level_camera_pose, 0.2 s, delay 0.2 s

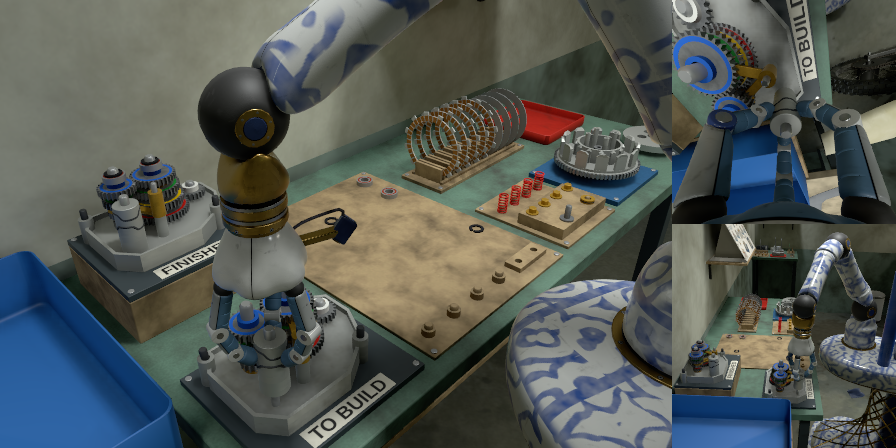R -81 418 459, -1 100 0, -5 0 -100, 28, tips 0 -21 146, 21 12 146, -18 11 146. Base. Camera 528, -1 51 86, 100 3 0
R480604365499600500495500400028t500500500i500500500m500500500 B500500500

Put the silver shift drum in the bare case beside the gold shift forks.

R479607365499600500495500400013t500516493i480489489m520488489
